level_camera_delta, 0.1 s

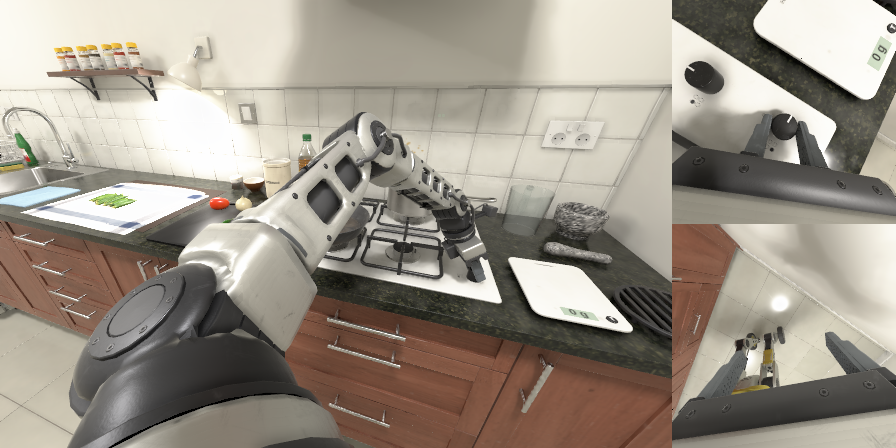R 450 139 -210, 0 100 0, 45 0 -89, 110. L 348 394 515, 50 86 1, 3 0 -100, 35. Camera 424, 0 45 89, 100 0 0

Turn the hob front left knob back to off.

R501501500500500500500 L501503500500500500495
